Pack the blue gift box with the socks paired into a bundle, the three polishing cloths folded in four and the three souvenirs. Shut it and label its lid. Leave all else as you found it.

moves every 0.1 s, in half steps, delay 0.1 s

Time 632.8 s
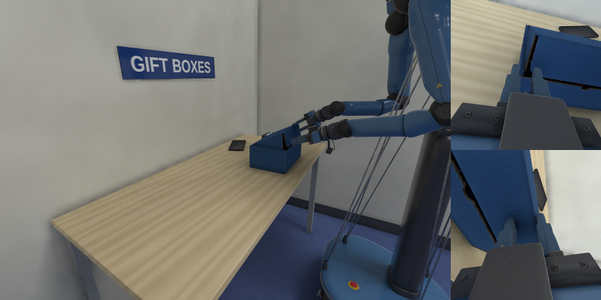C519 R599570546428549549459413528033e720534524 L581575496422536551554498584020e662527399

R502514499510500515500
R503516498509500513500
R503518498507500510500
R503520498507500510500
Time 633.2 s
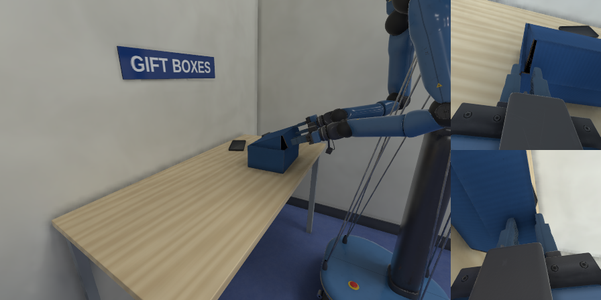C519 R600573545423538552469408522030e722533524 L582575496422536551554498584020e662527399

R503518498506500508500
R502510499503500505500
hold
hold
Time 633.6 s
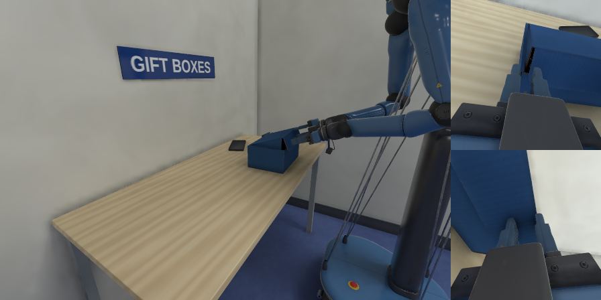C519 R600576545422532553474405519030e722533525 L581575496422536551554498584020e662527399

hold
hold
R498498501e503514501 L498498501e502512496
Re507526500 Le503524493
Re507532500 L500500500e504530492
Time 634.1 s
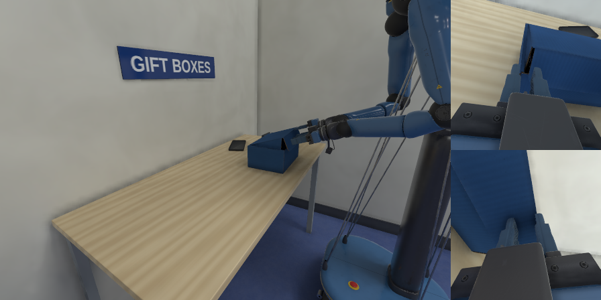C519 R600575545422532553473405519030e722534525 L581575496422536551554498584020e662528399

R498500501e507532500 Le504528492
Re506532501 Le504528492
Re504528499 Le504526495
R498502501e503520501 L498500501e502518496
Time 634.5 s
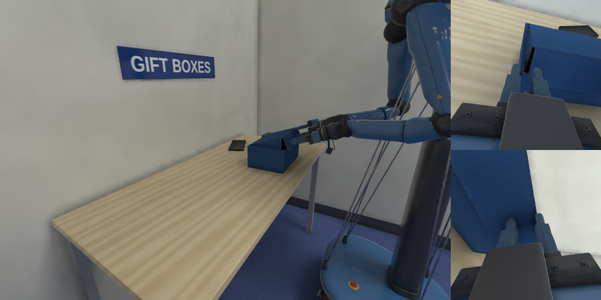C519 R600575545422533553473405519030e724541525 L581575496422536551554498584020e663535397

Re502510499 Le502510499
hold
R498500501 L500502500
hold
